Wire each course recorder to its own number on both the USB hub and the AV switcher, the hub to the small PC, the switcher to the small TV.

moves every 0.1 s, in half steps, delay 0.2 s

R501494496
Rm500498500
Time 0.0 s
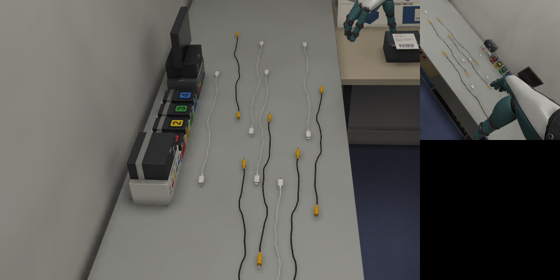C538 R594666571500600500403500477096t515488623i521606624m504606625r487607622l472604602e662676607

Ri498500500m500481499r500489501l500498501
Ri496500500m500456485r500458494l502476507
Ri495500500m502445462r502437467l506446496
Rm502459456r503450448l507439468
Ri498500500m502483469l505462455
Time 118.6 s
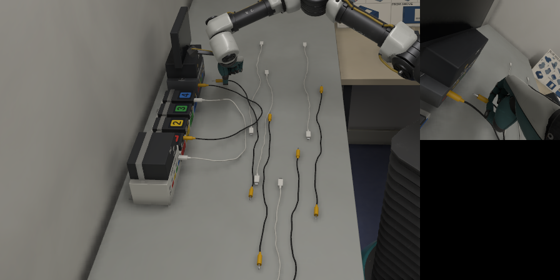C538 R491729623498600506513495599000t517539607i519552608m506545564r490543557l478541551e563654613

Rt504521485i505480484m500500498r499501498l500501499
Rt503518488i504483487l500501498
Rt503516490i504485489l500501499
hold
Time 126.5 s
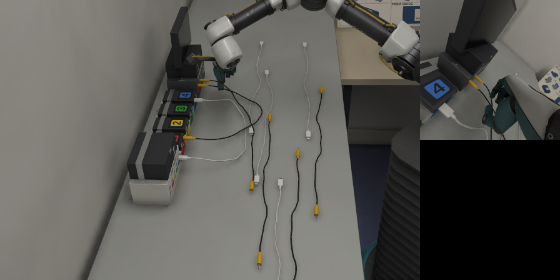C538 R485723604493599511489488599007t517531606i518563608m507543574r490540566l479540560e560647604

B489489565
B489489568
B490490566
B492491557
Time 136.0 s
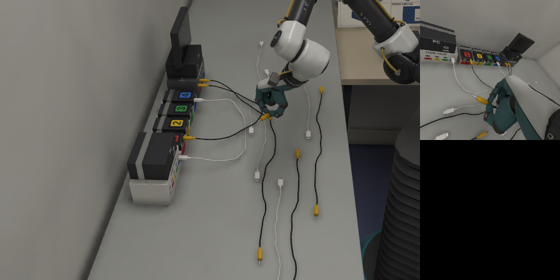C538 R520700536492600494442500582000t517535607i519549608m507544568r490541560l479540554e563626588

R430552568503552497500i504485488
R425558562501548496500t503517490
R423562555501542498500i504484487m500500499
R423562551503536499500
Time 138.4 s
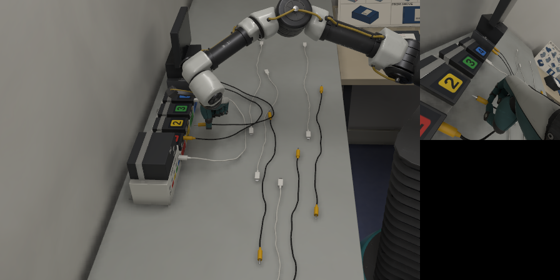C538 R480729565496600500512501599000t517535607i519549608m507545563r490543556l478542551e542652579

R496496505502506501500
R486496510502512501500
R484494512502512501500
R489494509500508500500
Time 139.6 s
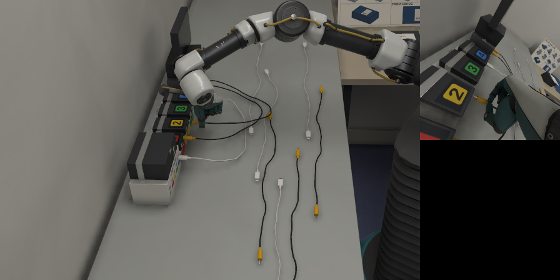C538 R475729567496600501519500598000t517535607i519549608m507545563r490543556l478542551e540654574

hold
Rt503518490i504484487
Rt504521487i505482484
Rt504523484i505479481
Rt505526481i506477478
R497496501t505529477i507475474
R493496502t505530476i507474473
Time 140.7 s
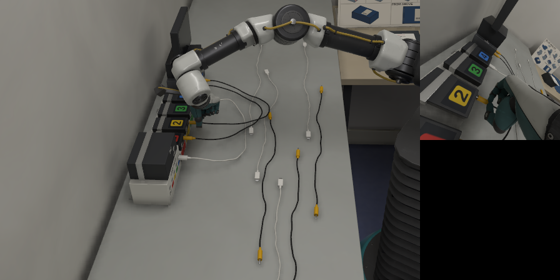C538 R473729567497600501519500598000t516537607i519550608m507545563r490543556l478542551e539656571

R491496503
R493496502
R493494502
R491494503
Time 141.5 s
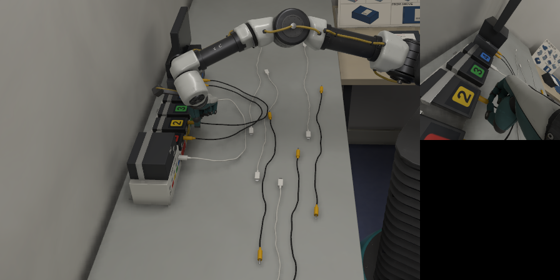C538 R471729567497600501519499598000t515538607i519551609m507545563r490543556l478542551e538657569

R499496502
Rt507528477
R501496503t505522485i505479481m500500502r500499502l501499501
R504494501t503507494i501496493m500498507r500499504l501499503
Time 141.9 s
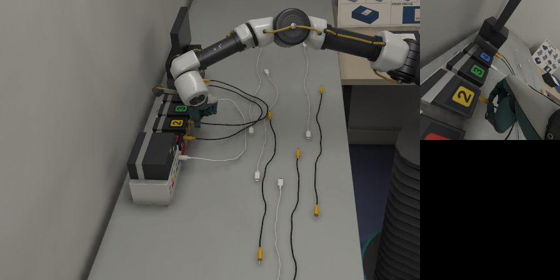C538 R471730567496600501519500598000t515538606i519551609m507545563r490543556l478542551e539657570

R504496501t502496500i499509499m499498510r500498508l501497506
R506496502t503493500i499511499m500499505l501498507
Rt502492501i498511501m500500502
R508494501t502494501i499505501m500500502r500500502
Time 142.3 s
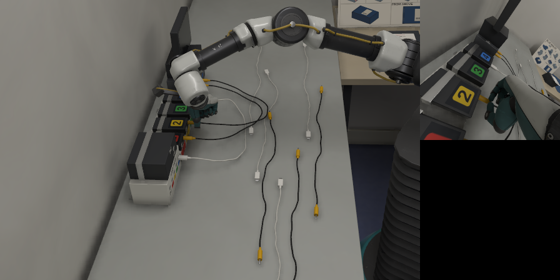C538 R471730567496600501519500598000t517535606i518558607m506543571r490540563l479539557e539656570

R508492501i500501501r500500502l500500501
R508490501t500501500i500499500m500500502
R508482501t499502500m500500502
R511474499
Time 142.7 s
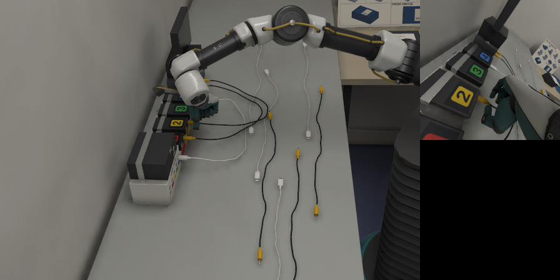C538 R472729567496600501519500598007t518530606i518563608m506543573r490540566l479539559e539656571

R521458499i500499500
R530448497
R525458500
hold
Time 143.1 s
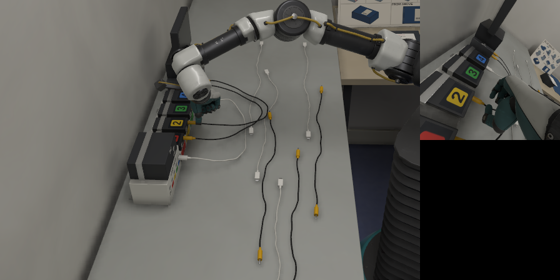C538 R476721566496600501519500598005t517532607i518562608m506543574r490540566l479539559e541652575

hold
hold
hold
R514492488500488500500t500498500i500502500
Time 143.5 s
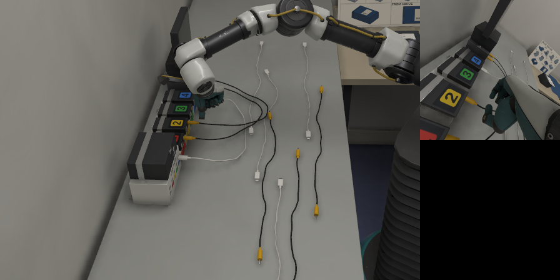C538 R476721566496600501519500598005t517532607i518562608m506543574r490540566l479539559e542651576

R528492473500474500500
R537494457500456500500i500501500
R539500450500446500500
R541504446500442500500
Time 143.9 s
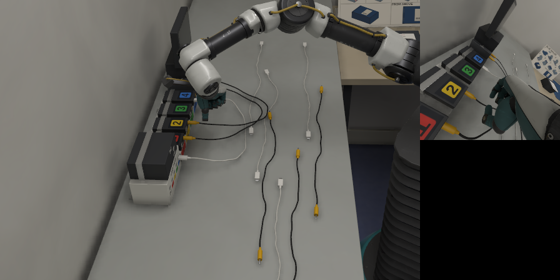C538 R480720562496600501503500600008t517530606i518564608m506543574r490540566l479539559e544648579

R539506445500442500500
R539506445500440500500
R537506445501440498500
R539508445501440498500
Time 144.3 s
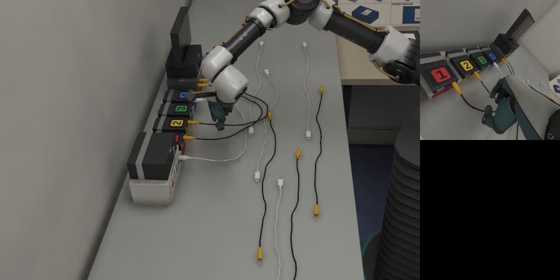C538 R487722551496600499463499593008t517530606i518564608m506543574r490540566l479539559e547644583

R537508445498442499500
R537510443498440499500
R537510445500440500500
R537510445500440500500
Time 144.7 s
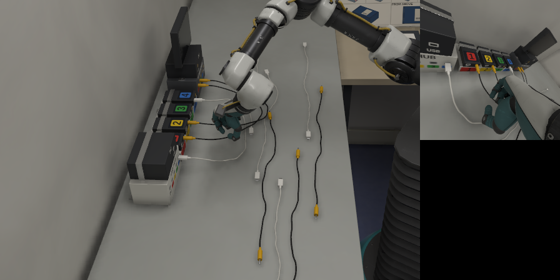C538 R495725538498600498425500566008t517530606i518564608m506543574r490540566l479539559e549641585

R535508444500442500500
R537510445500440500500
R537512445500440500500
R537512445498440499500
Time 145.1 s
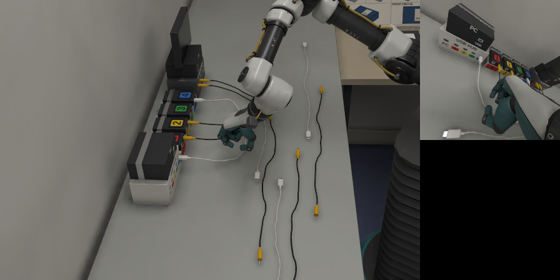C538 R502727527499600498405499531008t517530606i518564608m506543574r490540566l479539559e550639584

R535512444500442500500
R535512444500442500500
R535514444500442500500
R530514453500450500500
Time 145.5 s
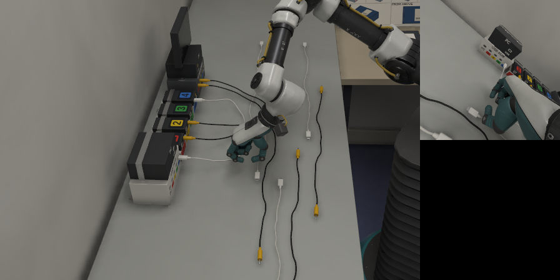C538 R507730517500600499400500496008t517530606i518564608m506543574r490540566l479539559e551637582

R524514466500462500500
R515508480498478499500
hold
hold
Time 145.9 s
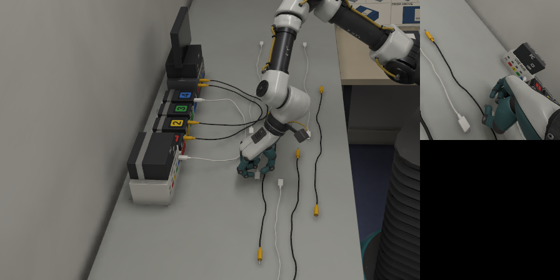C538 R512733509500600499405500468008t517530606i518564608m506543574r490540566l479539559e551636579

hold
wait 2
R500496500
hold
hold
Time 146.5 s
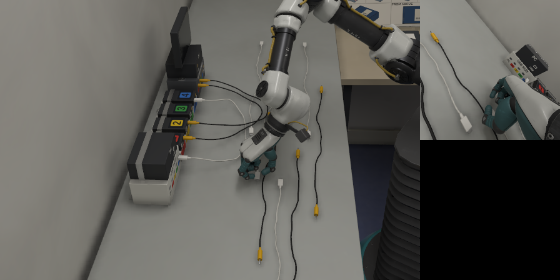C538 R512733509501600498405500468008t517530606i518564608m506543574r490540566l479539559e551637580

hold
B499500496
B497498483
B494495466
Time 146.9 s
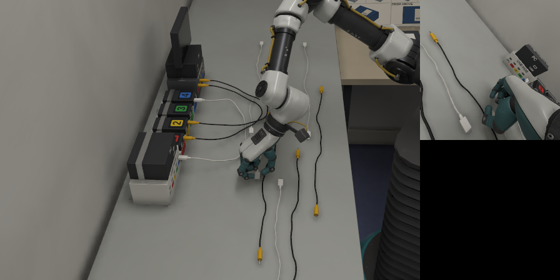C538 R511733509501600498405500468008t517530606i518564608m506543574r490540566l479539559e551637580

R503496503 B491492449
R503496503500500500500 B488491437
B487490431
B487490433
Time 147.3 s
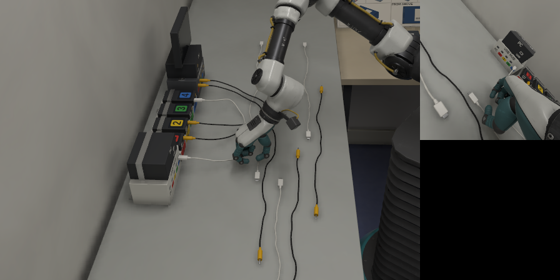C538 R508733534500600498402500481008t517530606i518564608m506543574r490540566l479539559e556637599

R503496497 B489491439
B491493451
B494496467
B497498485
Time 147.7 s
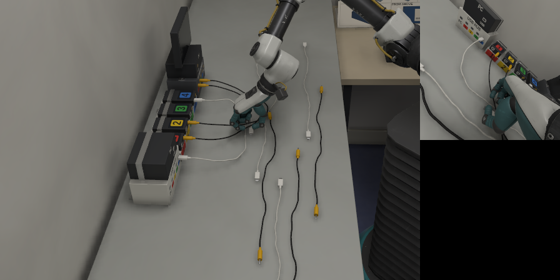C538 R508733567500600498400500499008t517530606i518564608m506543574r490540566l479539559e567636621

hold
hold
hold
hold
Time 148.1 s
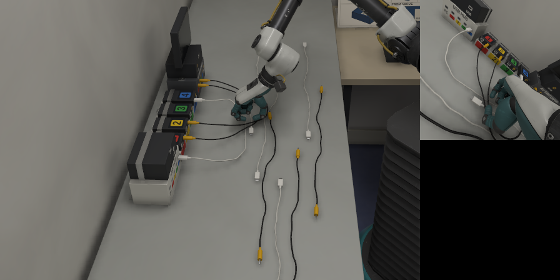C538 R509733571500600499400500501008t517530606i518564608m506543574r490540566l479539559e569636624

hold
hold
hold
hold
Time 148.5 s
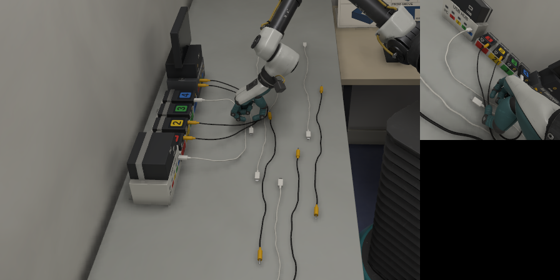C538 R509733572500600498400500501008t517530606i518564608m506543574r490540566l479539559e569636625

hold
hold
R506508489500504500500
R509520480500506500500
R510530476500506500500
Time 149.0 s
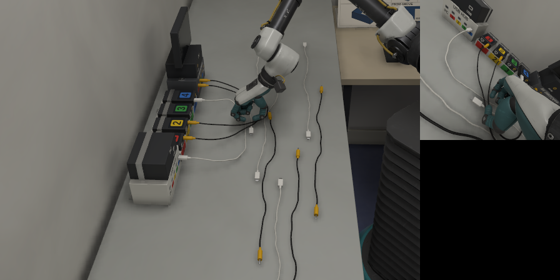C538 R509733572500600498400500501008t517530606i518564608m506543574r490540566l479539559e569635623

R507532483t500498500i500502500
R506522500
R505508512
R505502518i499502501
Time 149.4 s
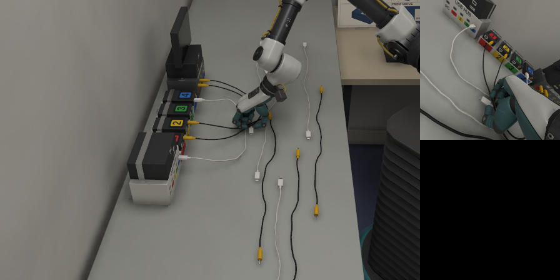C538 R510740568500600498400500505009t517529606i518564607m506543574r490540566l479539559e565633612

R504502520
R503502516i499502502
hold
Ri499502503
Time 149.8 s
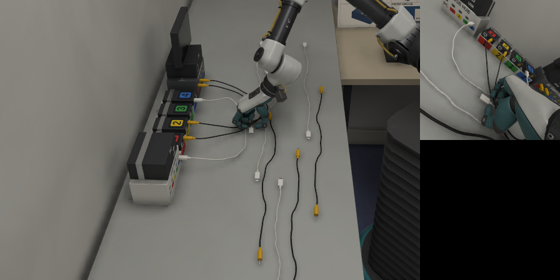C538 R510740571500600498400500505010t517528606i518564606m506543574r490540566l479539559e566636619

Ri499503503
Rt500505500i500497502
Ri500496501
hold
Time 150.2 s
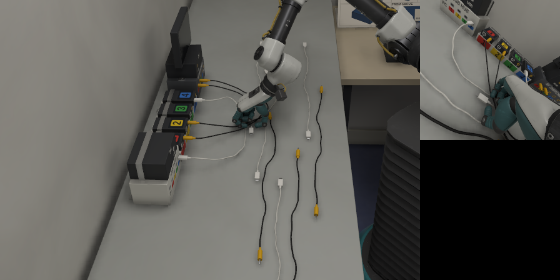C538 R510739571499600498400499505008t517531607i518564607m506543574r490540566l479539559e566636619

Rt500502500i499501501
R508504502t500502500
Rt500498500i500500501
Rt500500499i500497500m500500499r500500499
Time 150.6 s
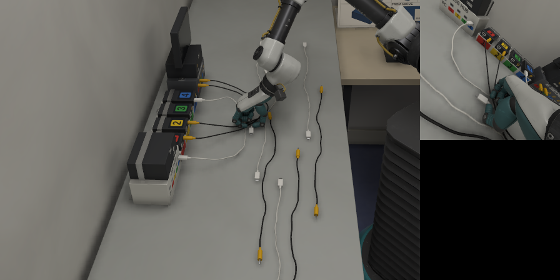C538 R510740571499600498400499504004t517534607i518563607m506543574r490540566l479539559e566636619

Rt500502500i500501501m500501500r500499500
Rt500504500r500500501
Rr500500501
hold
Rt500501500
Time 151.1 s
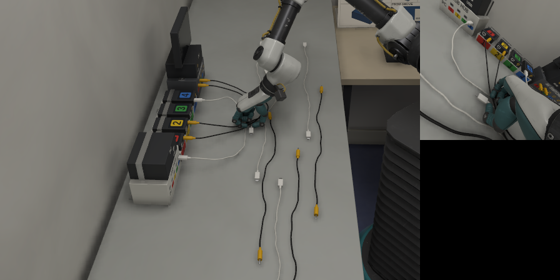C538 R510740571499600498400500505003t517536606i518564606m506544574r490540566l479539559e566636619

Ri499501501
Rt500498500i499500501
Rt500502497i500496499m500500498r500500498l500501499
Rt501506496i501492498m500500497r500500497l501500497
Rt501508495i501491497m500500497r500500497l501500497
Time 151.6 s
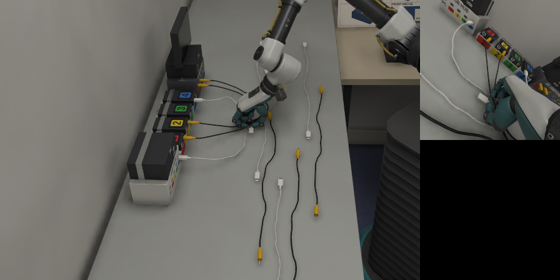C538 R510740571499600498400500505002t517536606i518564606m506544574r490540566l479539559e566636619

Rt501506497m500500497r500500497l501501497
Ri501494498m500500497r500500497l501501497
Rt500502500i501495499m500500497r500500497
Rt499495505i499504504m500500505r500500504l500499504
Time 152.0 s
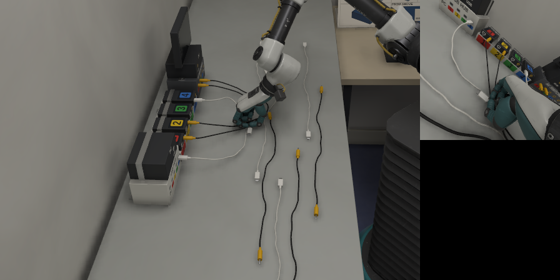C538 R510740572500600498400500505000t519544601i519558604m507544570r490540562l479540556e566636619

Rt499498505
Rt499499504
Rt499500503
Rt500501502
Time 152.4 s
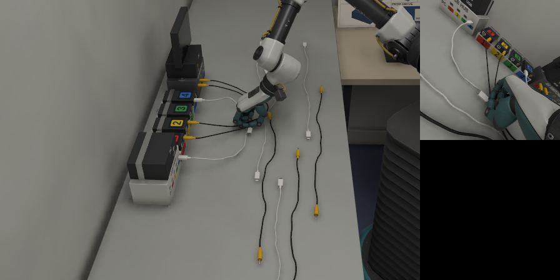C538 R510739571500600498400500505000t518544604i518561607m507544574r490540566l479539559e566636619

hold
hold
Rt500501502
Rt500497501i500499500
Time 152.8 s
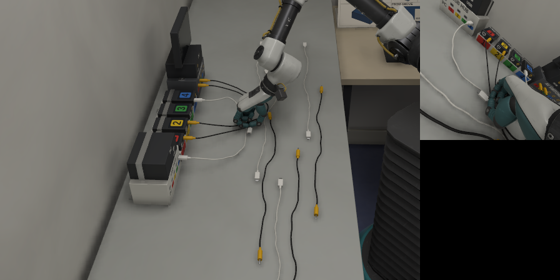C538 R510739571500600498400500505000t518547604i518561607m507544574r490540566l479539559e566636619

Rt500501500i500496499m500500498r500500498l500500499
Rt501505497i501492497m500500497r500500497l500500497
Rt501507497i501491497m500500497r500500497l501500497
Rm500500497r500500497
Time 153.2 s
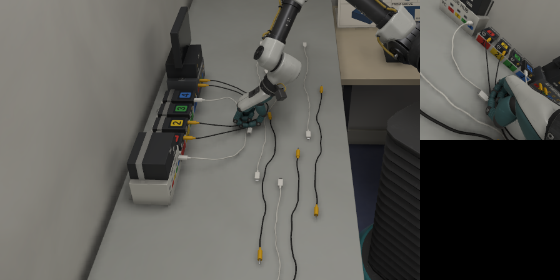C538 R510740571499600498400500505000t518547603i518560606m507544573r490540565l479539559e566636619

Rm500500497r500500497l501501498
Rm500500497r500500497l500500498
Ri502491496m500500497r500500497l500500498
Rm500500497r500501497l500500498
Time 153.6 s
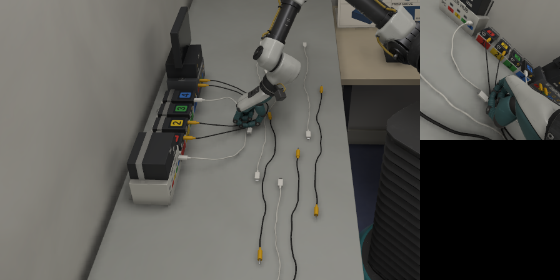C538 R510740571499600498400500505000t518548604i518559606m507544569r490540561l479540555e566636619

Rm500500497l500501498
Ri501492497m500500497r500501498
Rm500500497l500501499
Rm500501498r499501499l500501499
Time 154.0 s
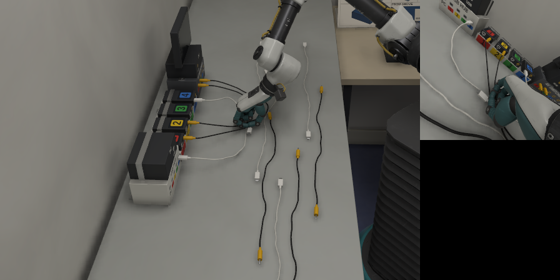C538 R510740572500600498400500505000t518548604i519559606m507544566r490541558l479540553e566636619

Rr499501499l500501499
Rm500501499l500501499
Rr500501499
Rr500502499
Rr500501499
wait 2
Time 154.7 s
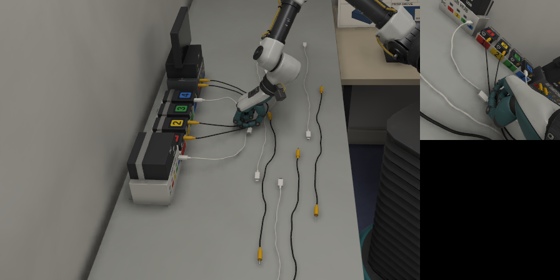C538 R510740572500600498400500505000t518548604i519559606m507545563r490543556l478542551e566636619

hold
hold
hold
hold
hold
hold
Rt502506496
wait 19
Rt500501499i500495498m500499502r500500502l500500501
R508500501t500488503i499505501m500498507r500497503l501497503
Rt499476504i498513502m500499507r500498506l501498505
Rt499474504i498515502m500499508r500498508l501498507
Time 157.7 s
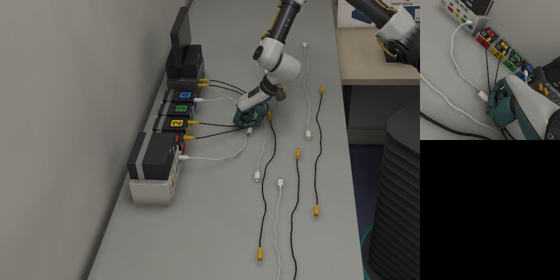C538 R510740571500600498400500505000t518546604i519559606m507544565r490542557l478541552e566636619

Rt499481502i498514502m499500506
Rt499492500i498511502r500500504
Rt500498499l500500501
Ri499506502l500500501
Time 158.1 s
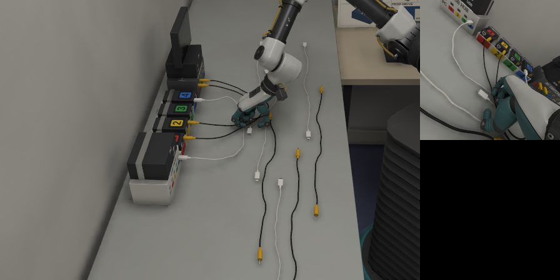C538 R511740572500600498400500505023t516520607i517574606m506543574r490540566l479539559e566636620

Ri499505502
hold
Ri499504502
Ri499503502
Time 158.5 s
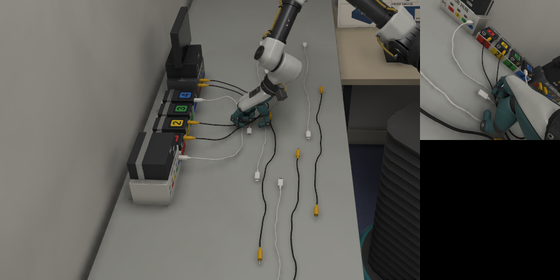C538 R511740572500600498400500505024t517520607i516575607m506543574r490540566l479539560e566636620

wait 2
R503494499500500500500i499502503
R502488501t500505500i500497502
R501480504i501489501
R501474511i501494499
R502470513501502498500i501493499
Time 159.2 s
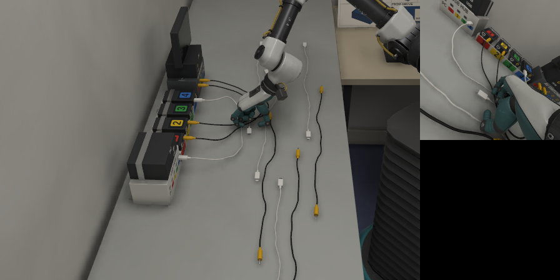C538 R510738572499600498400499505021t517522607i516573609m506543574r490540566l479539560e567636622

R504474514t500501500
R504482508t500501500
Rt500503500
Rt501504500
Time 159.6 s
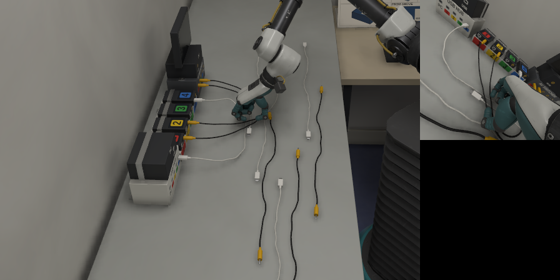C538 R510734574500600498400500506013t517526607i517565608m506543574r490540566l479539560e570639629

Rt501502499i501497499
Rt501506497i502492496m500500498r500500498l500501498
Rt500501499i500497499m501500500r500500499l501500500
Rt500500501i499502501m500500501r500500501
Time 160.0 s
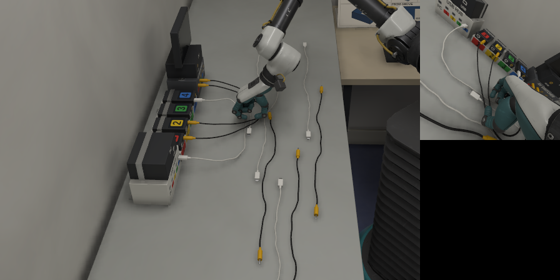C538 R510734574500600498400501506009t518529606i518563608m506543574r490540566l479539560e570639629

Rl500500501
Rr500500501
hold
hold
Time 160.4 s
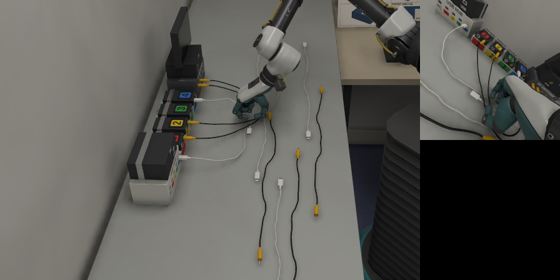C538 R510733574500600498400500506008t518530607i518563608m506543575r490540566l478539560e570639629

R509486484498502499500
R512482470497504501500
R503498457497508503500
R489526455496508501500
R484540465496506501500
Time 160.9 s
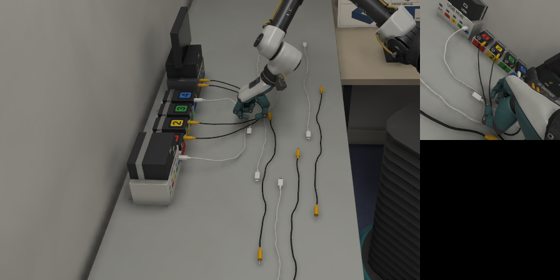C538 R511732570500600497400500508008t518530607i518563608m506543575r490540566l478539560e569632620

R487536481
R497520495497502501500
hold
hold
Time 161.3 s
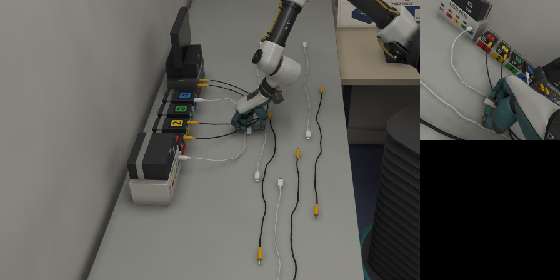C538 R508739565500600495401500511008t518530607i518563608m506543575r490540566l478539560e565631606

Rt500505500i501495500
hold
Ri501495500
Rt500502500i500495500
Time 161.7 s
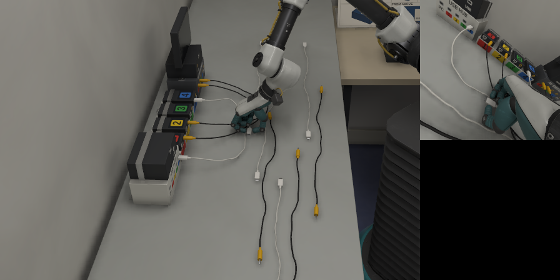C538 R509739565499600495401500512003t518533607i519560608m506543575r490540566l478539560e565630605

Rt500499499i500498499m500500499r500500499
Rt500502498i500496498m500500497r500500497l501500497
Rt501504498i501495498
Ri501496498m500500497r500500497
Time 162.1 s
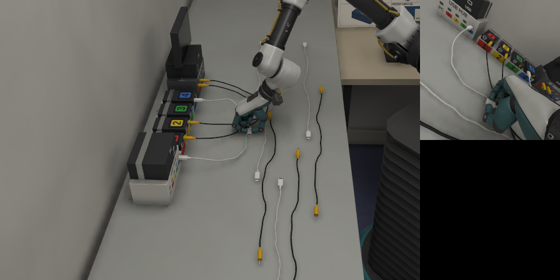C538 R509739565499600495401500512002t517533606i518558608m506543573r490540564l479539558e565630606

Ri501496498m500500497r500500497l501500498
Rt500504498m500500497r500500497l500500498
Rm500500497r500500497l500500498
Ri500495498m500500497r500500497l500500498
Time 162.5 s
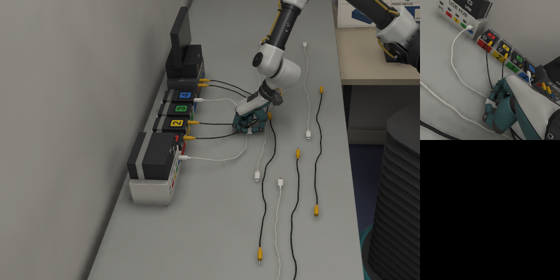C538 R509739565499600495401500512002t518533606i519558608m506543569r490540561l479539556e565630606

Rt500506497m500500497l501501498
R504494499i501494497m500500497r500501498l500501498
R508494494l500501498
R512494483m500501498r500501498
